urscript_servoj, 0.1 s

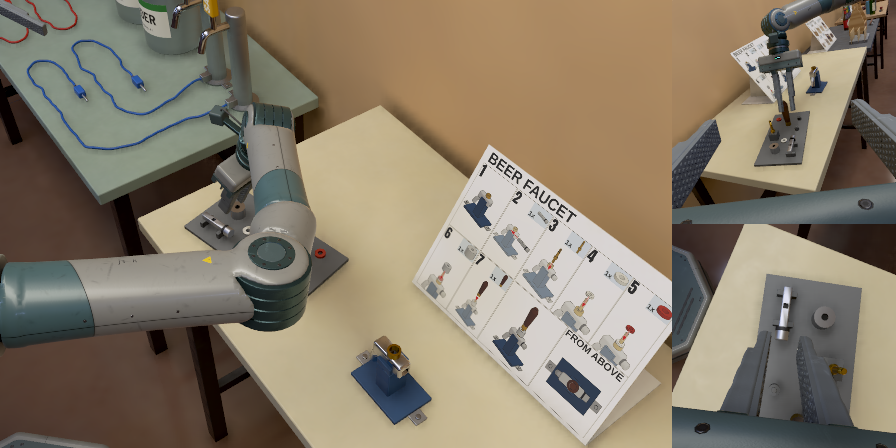R joints 81 28 -91 91 -81 67 -44, 618 -21 130, -10 41 -91, 97 22 0, 26. L joints -22 50 43 125 129 -69 122, 408 357 329, 43 -89 -15, -90 -42 -9, 128. Torso joints 805. Base. Camera 143 -991 1209, 40 55 -73, 81 -59 0
servoj([1.4160, 0.4898, -1.5813, 1.5857, -1.4128, 1.1650, -0.7682]) # right
rq_move(203) # right
servoj([-0.3834, 0.8708, 0.7493, 2.1762, 2.2592, -1.2051, 2.1366]) # left
rq_move(0) # left
set_torso([0.805])
set_base([0.000, 0.000, 0.0000])

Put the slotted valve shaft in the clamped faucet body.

servoj([1.3980, 0.4858, -1.5880, 1.5770, -1.4256, 1.1508, -0.7754]) # right
